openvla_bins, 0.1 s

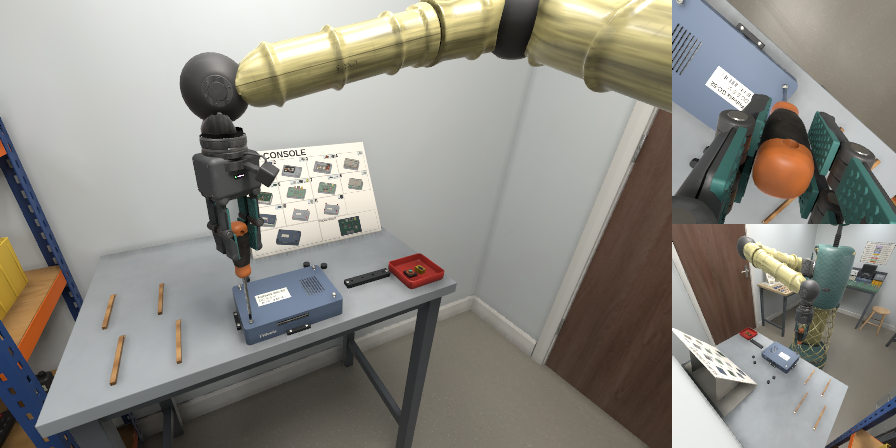R -162 27 512, -1 89 45, -65 33 -68, 31. Base. Camera 472, 1 -90 -44

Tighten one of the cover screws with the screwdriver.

128 130 129 128 100 114 49 128 128 128
